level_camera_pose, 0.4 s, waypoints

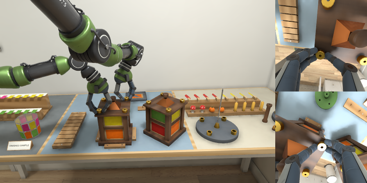R -76 430 870, 4 100 3, 84 -5 53, 18, tips 0 -18 146, 12 17 147, -12 18 147. L -188 432 756, -5 100 0, 100 5 2, 19, tips 0 18 145, 12 -18 147, -12 -17 147. Base. Camera 624, -2 42 91, 100 4 0
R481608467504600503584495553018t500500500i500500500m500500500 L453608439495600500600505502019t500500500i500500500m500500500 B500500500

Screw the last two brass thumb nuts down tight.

R481608468504600499596496474001t500516492i500487494m500487494 L453608439496600503569505428000t500484493i500513495m500514494
